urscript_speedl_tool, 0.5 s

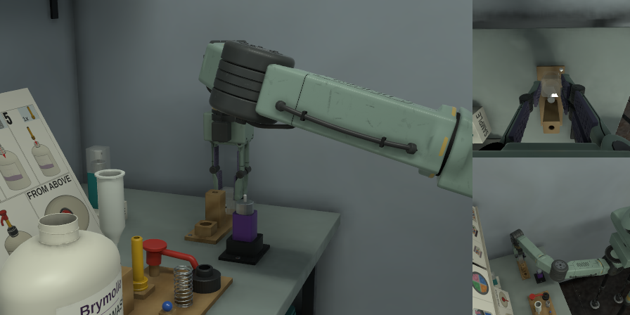R -13 364 1196, 1 100 0, 93 0 -36, 33. Base. Camera 425, 0 25 97, 100 0 0

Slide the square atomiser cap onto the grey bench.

speedl(in_tool([-0.013, 0.123, 0.004, 0.00, 0.00, 0.00]), a=5)
rq_move(204)
set_base([0.000, 0.000, 0.000])
